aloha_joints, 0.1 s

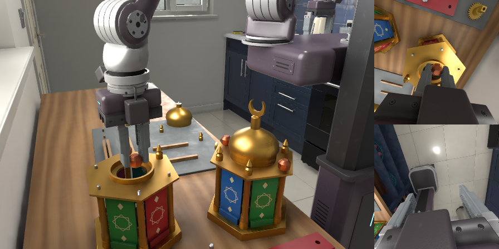R joints 13 2 20 124 0 34 -13, 329 -247 329, 0 0 -100, 0 -100 0, 94. L joints 115 36 33 72 0 40 69, -133 596 206, 1 -1 -100, -9 100 -1, 23. Torso joints 861. Base. Camera -602 691 464, 85 -36 -39, -39 -92 0
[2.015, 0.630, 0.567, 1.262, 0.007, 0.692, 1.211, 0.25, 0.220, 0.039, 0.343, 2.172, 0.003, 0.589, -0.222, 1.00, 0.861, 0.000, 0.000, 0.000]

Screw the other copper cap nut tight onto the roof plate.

[2.071, 0.719, 0.540, 1.184, 0.004, 0.707, 1.264, 0.00, 0.220, 0.040, 0.343, 2.172, 0.001, 0.588, -0.220, 1.00, 0.861, 0.000, 0.000, 0.000]
